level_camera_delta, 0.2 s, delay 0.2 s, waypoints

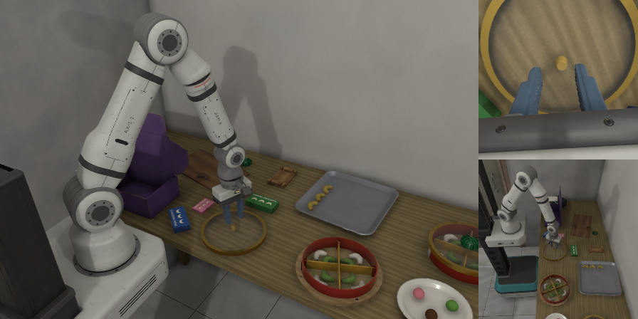R -48 773 971, 1 100 1, -83 1 -56, 35. Base. Camera 835, -2 51 86, 100 4 0

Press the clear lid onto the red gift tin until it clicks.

R499502502500500501500 B500500500
